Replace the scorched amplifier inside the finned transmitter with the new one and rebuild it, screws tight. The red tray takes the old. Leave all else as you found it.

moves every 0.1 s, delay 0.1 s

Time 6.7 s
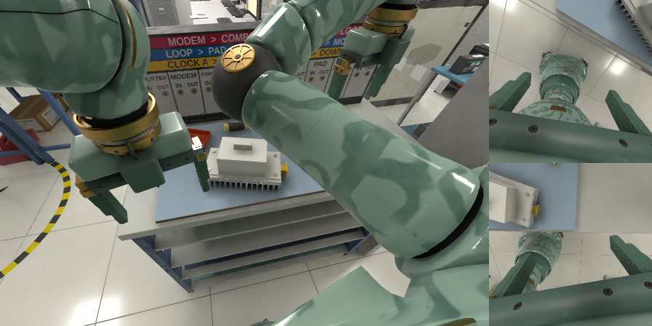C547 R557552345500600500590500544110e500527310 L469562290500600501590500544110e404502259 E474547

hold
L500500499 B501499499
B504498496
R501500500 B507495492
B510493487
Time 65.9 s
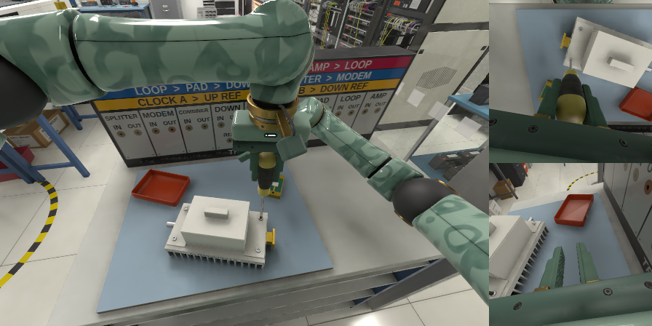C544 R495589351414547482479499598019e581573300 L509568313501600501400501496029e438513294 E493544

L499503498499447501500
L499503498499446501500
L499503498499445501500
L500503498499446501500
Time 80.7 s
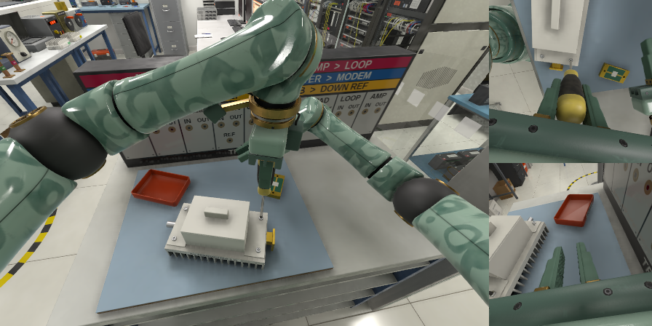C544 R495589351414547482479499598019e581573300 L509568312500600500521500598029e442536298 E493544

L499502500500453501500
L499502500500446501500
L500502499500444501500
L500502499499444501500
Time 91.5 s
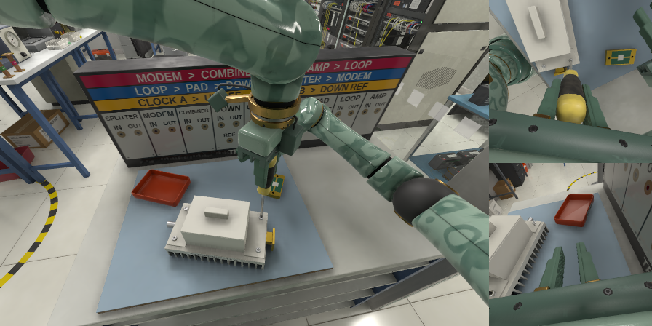C544 R495590351414547482479499598019e581573300 L509567312500600500548500588029e446491283 E493544

L499502499500488501500
hold
hold
L500497499500504500500
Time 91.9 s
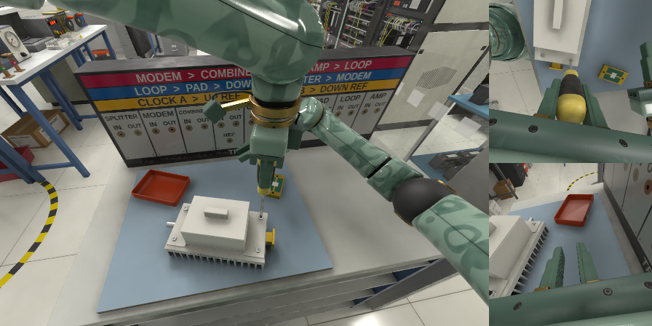C544 R495590351414547482479499598019e580573300 L509567312500600500520500598029e448488280 E493544

L500493499500512500500
L500493499499529500500
L500497500499544500500
L499500501500550500500
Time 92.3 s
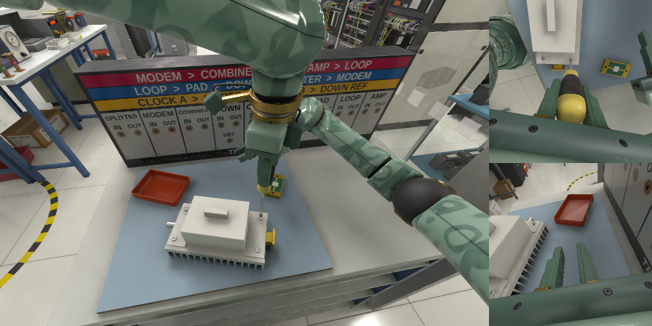C544 R495590351414547482479499598019e580573300 L509565311500600500541500591029e446490282 E493544

L499500501500552499500
L500499501500552499500
L500499501500552500500
L500500501500552500500
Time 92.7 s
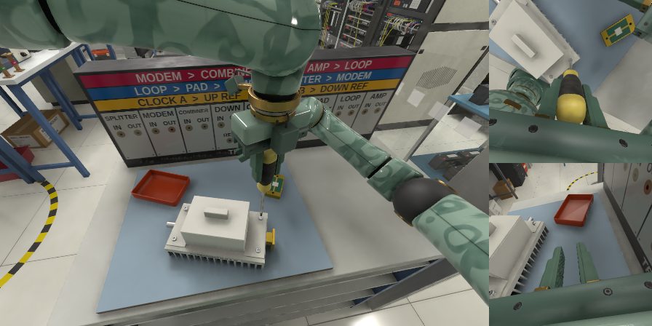C544 R495590351414547482479499598019e581573300 L509565312500600500593500537029e442499288 E493544

L499500502500548500500
L499500501500530500500
L500499500500511500500
L501499499
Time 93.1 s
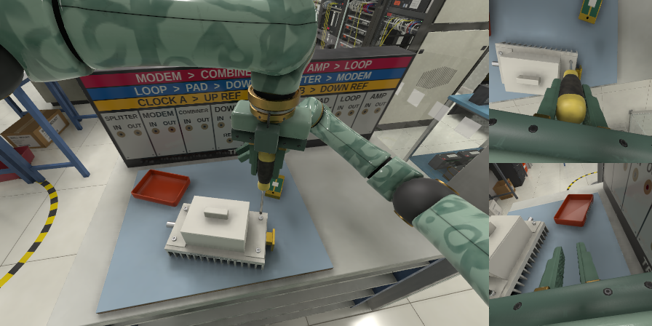C544 R495590351414547482479499598019e581573300 L508565313500600500597500476029e440507292 E493544

hold
L500500498
L500500496
L500501494500500499500
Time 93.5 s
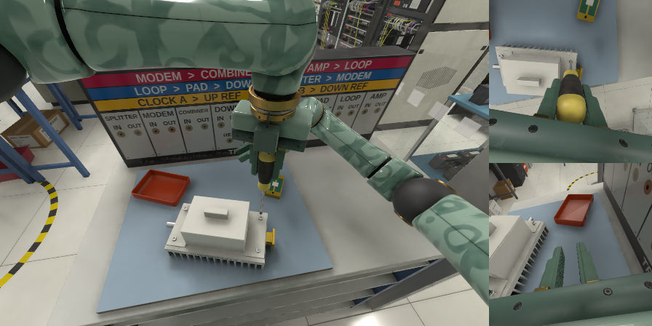C544 R495590351414547482479499598019e580573300 L509566313499600500596500472029e440507292 E493544

L500502495
L500504498
L500504500500498500500
L500504500500495500500
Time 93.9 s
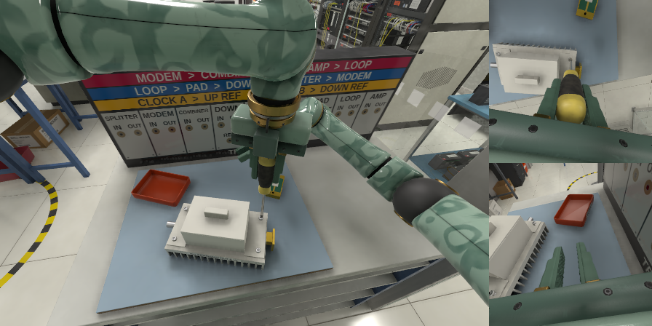C544 R495590351414547482479499598019e581573300 L509567311500600500596500472029e439508292 E493544

L500502499500490500500
L500502499500485500500
L500502499499474500500
L500502499499464500500
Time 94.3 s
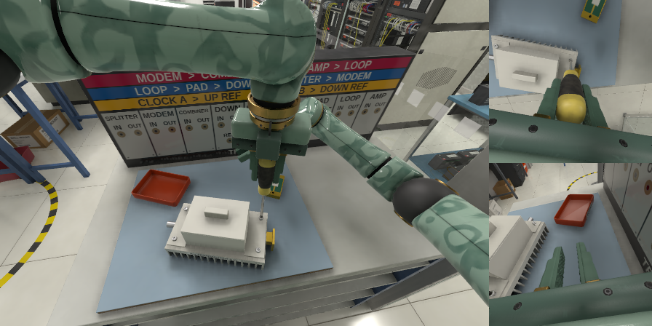C544 R495590351414547482479499598019e581573300 L509567312500600500598500482029e439506292 E493544

L500502499500460501500
L500502499500463501500
L500502499500476500500
hold
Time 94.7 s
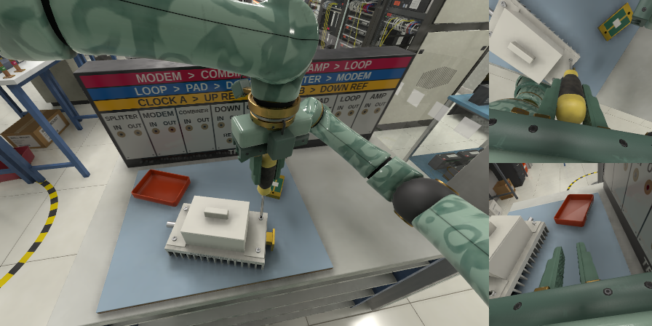C544 R495590351414547482479499598019e580573300 L509567312500600500592500539029e441500288 E493544

hold
hold
L500502500500504500500
L500500500500508500500
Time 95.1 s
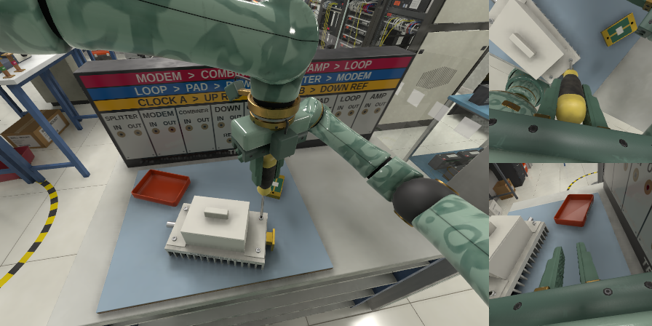C544 R495590351414547482479499598019e580573300 L509567312501600500589499546029e441499288 E493544

L500494500499507500500
L500488498500507500500
L499486488500524500500
L497489479500544500500
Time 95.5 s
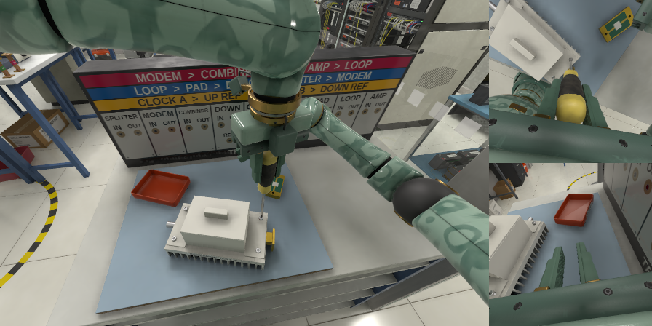C544 R495590351414547482479499598019e581573300 L509566311500600499593500538029e441499288 E493544

L497494482500553500500
L498498489500555500500
L499500493500555500500
L499500493499555500500
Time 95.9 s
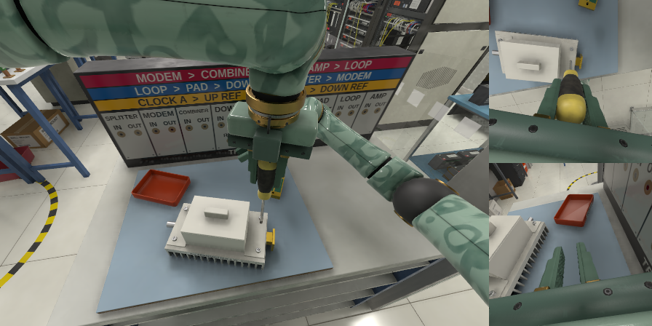C544 R495590351414547482479499598019e581573300 L508562305500600500593500464029e437504291 E493544

L499499493500555500500
L500499493500555499500
L500500493500556499500e500527508
L499500493500556500500e502527507
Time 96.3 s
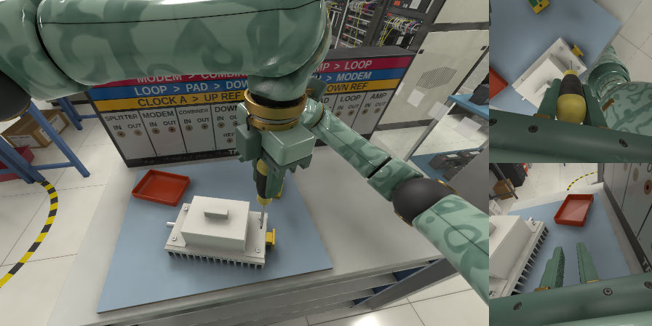C544 R495590351414547482479499598019e581573300 L508562302500600500537500407029e436514294 E493544

L499500493500555500500e504527506
L499500493500555500500
L499500493500556500500
L500499493500555500500e503513502
